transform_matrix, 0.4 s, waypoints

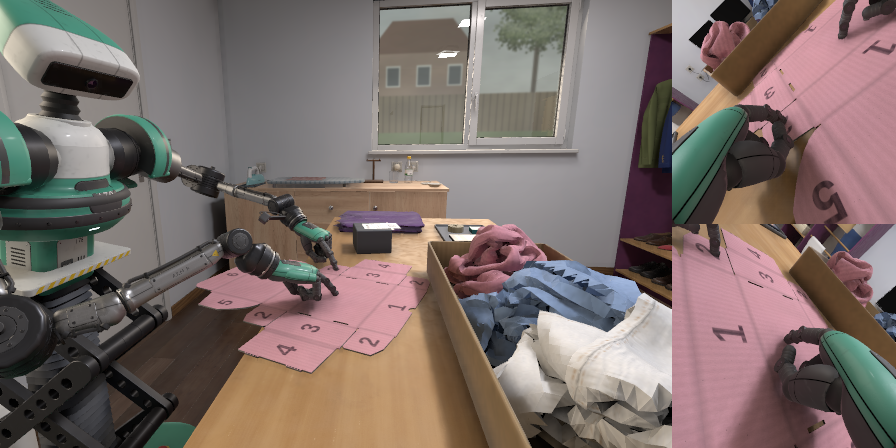R 557 22 791, 22 11 -97, 83 50 24, 0, tips 33 78 94, 30 116 119, 5 41 64, -10 37 59, -22 37 55. L 537 275 797, 21 -9 -97, -88 41 -23, 0, tips 33 -78 94, 29 -108 122, 5 -40 64, -10 -38 59, -22 -38 55. Base. Camera 708 -685 1131, -13 97 -21, 99 13 -1
right matrix: -0.512 0.831 0.218 0.557 0.859 0.500 0.111 0.022 -0.016 0.244 -0.970 0.791; gripper: 0.000; thumb: 0.033 0.078 0.094; index: 0.030 0.116 0.119; middle: 0.005 0.041 0.064; ring: -0.010 0.037 0.059; little: -0.022 0.037 0.055
left matrix: -0.423 -0.881 0.211 0.537 -0.906 0.413 -0.094 0.275 -0.005 -0.231 -0.973 0.797; gripper: 0.000; thumb: 0.033 -0.078 0.094; index: 0.029 -0.108 0.122; middle: 0.005 -0.040 0.064; ring: -0.010 -0.038 0.059; little: -0.022 -0.038 0.055
base: 0.000 0.000 0.000

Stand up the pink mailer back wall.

right matrix: -0.594 0.784 0.179 0.523 0.805 0.582 0.118 -0.009 -0.012 0.215 -0.977 0.787; index: 0.028 0.098 0.124; middle: 0.005 0.040 0.065; little: -0.021 0.037 0.055
left matrix: -0.423 -0.887 0.187 0.560 -0.906 0.415 -0.080 0.245 -0.007 -0.203 -0.979 0.785; index: 0.029 -0.106 0.123; middle: 0.005 -0.041 0.064; little: -0.022 -0.037 0.055
base: 0.000 0.000 -0.001
